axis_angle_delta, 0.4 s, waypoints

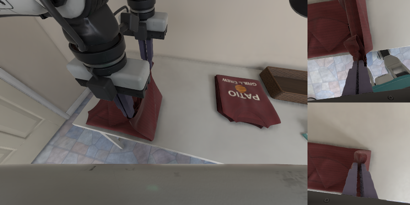R 508 24 1060, 11 -3 -99, -25 -97 0, 8. L 293 74 1049, 2 -1 -100, -24 -97 0, 2. Base. Head 0 55. Camera 142 0 1312, 57 0 -82, 0 -100 0

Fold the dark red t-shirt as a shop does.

right position: 1.1 4.2 -2.3; rotation: -0.07 -1.00 0.01 1.0; gripper: 0.5
left position: 1.0 3.9 -2.1; rotation: 0.21 0.98 0.01 0.7; gripper: 0.1
base: 0.0 0.0 0.0
